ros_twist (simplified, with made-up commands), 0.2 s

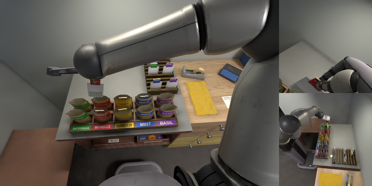R 416 131 243, -1 28 -96, 100 -6 -2, 0, tips 12 34 105, 14 46 106, 5 37 55, -8 36 48. Base. Head -4 57. Camera 121 -6 593, 54 -4 -84, -7 -100 0

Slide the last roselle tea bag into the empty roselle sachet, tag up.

twist: {linear: {x: 0.005, y: -0.010, z: -0.032}, angular: {x: 0.04, y: 0.00, z: -0.04}}
gripper: {position: 0.000}
thumb: {thumb_x: 0.000, thumb_y: 0.000, thumb_z: 0.000}
index: {index_x: 0.000, index_y: 0.000, index_z: 0.000}
middle: {middle_x: 0.000, middle_y: 0.000, middle_z: 0.000}
ring: {ring_x: 0.000, ring_y: 0.000, ring_z: 0.000}
cmd_vel: {linear: {x: 0.000, y: 0.000}, angular: {z: 0.00}}
head: {pan: 0.00, tilt: 0.00}
